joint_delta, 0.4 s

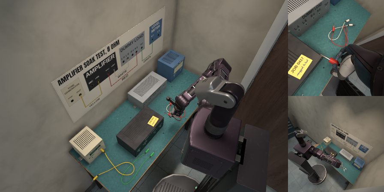R joints -13 83 -40 133 30 -63 172, 262 -304 157, 31 45 -83, -15 -84 -51, 4, tips 14 27 90, 17 49 92, 5 38 53, -9 36 47, -18 36 43. Torso joints 871. Base. Camera 117 391 1234, 27 -56 -78, -91 -41 -2

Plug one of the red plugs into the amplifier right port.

R352284627502410457459496t502508497i501492496m500499500r500499500l500500500 B500500500
